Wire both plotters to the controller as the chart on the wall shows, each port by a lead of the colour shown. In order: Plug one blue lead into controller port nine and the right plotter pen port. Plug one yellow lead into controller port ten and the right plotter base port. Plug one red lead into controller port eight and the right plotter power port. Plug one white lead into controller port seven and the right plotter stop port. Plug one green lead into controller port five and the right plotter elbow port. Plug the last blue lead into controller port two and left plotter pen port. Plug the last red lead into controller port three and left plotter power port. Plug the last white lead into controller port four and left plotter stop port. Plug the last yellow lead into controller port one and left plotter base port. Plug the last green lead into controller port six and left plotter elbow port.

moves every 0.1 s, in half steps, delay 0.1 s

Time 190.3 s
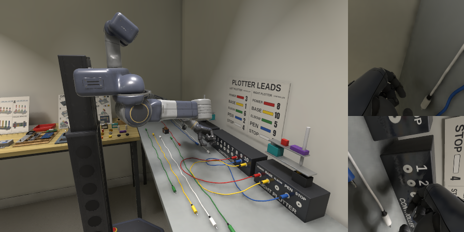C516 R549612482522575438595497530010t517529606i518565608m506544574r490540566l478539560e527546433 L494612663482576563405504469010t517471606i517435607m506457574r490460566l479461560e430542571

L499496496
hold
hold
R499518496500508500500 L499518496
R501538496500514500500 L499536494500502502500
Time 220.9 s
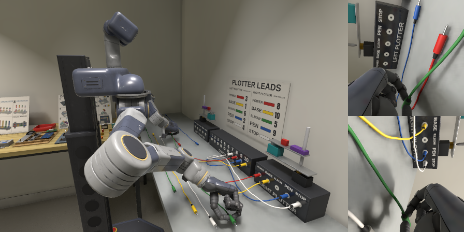C516 R542612355521568430597496525000t518535606i519558608m507544563r491541557l478541552e474544321 L494613535485575564404504473000t518464606i521442609m506456565r490459558l479460552e450555566

R498480509r499502499e521496502 L501480494
R498494502m500501500
Lr499498500l500499500
hold
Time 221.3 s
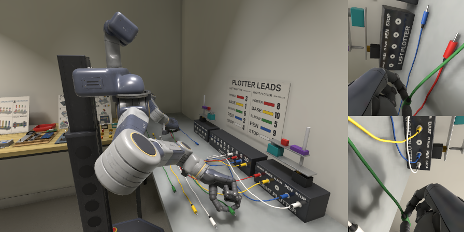C516 R542608357522564426597497526001t518535606i519558608m507545562r490543556l478542551e477543322 L494608533485575564404504473000t517464606i520442609m506455563r490458556l478459551e451555566

L498500498
hold
hold
R500502500
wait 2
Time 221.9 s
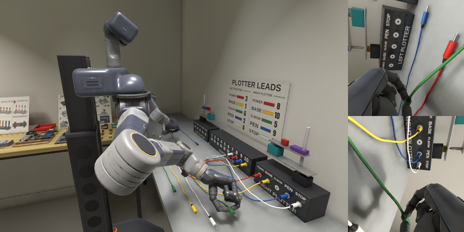C516 R542608357522564426597497526001t518535606i519557608m507545562r490543556l478542551e477543322 L494608533485575564404504473000t517464606i520442609m506455563r490457556l478458551e452555566

hold
R511494514500492500500 L510498480500504502500
R525488526498482500500 L523496459501510504500
R531490524498474502500 L532494447503516506500e567514468
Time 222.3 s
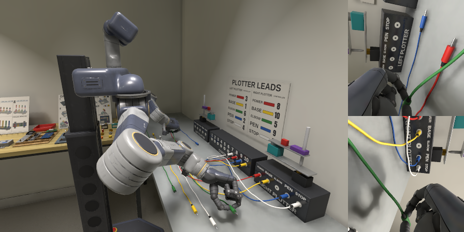C516 R544607359525563427595497530001t518535606i519557608m507545562r490543556l478542551e478543322 L496608530486575565403503475000t517464606i520442609m506455563r490457556l478458551e454557565

R529492521498466502500 L535494440505522507500t502491495e572510463
R522492518500464502500t501510495 L533494439506526509500e566506463
R520494517500464502500t501512494i501489494 L530494445505526507500e555500467
R520496517500464502500t501514492i502487492 L529496450505528505500e547494468
